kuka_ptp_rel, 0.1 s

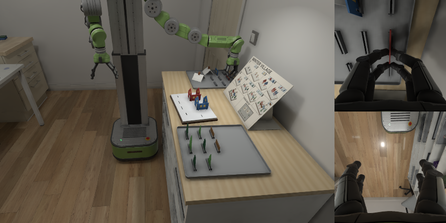R joints -14 -49 89 78 105 164 29, 367 -125 1006, 0 0 -100, 0 100 0, 126, tips 18 -74 147, 18 74 147, -18 74 147, -18 -74 147. L joints 80 49 11 31 145 109 -26, 183 786 906, 0 0 -100, 1 100 0, 1, tips 19 7 147, 18 -10 147, -18 -6 148, -18 8 147. Torso joints 774. Base. Camera 1531 128 1524, -82 10 -57, 11 99 3

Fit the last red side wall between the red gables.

L: PTP_REL {A1 0.08, A2 -0.43, A3 1.03, A4 0.35, A5 -0.67, A6 1.34, A7 -0.75}
L: GRIP(0.0)
L: SET_thumb({thumb_x 0.5, thumb_y -9.4, thumb_z -5.1})
L: SET_index({index_x 0.0, index_y 13.4, index_z -7.6})
L: SET_middle({middle_x 0.0, middle_y 13.8, middle_z -8.7})
L: SET_ring({ring_x 0.0, ring_y -13.6, ring_z -7.8})
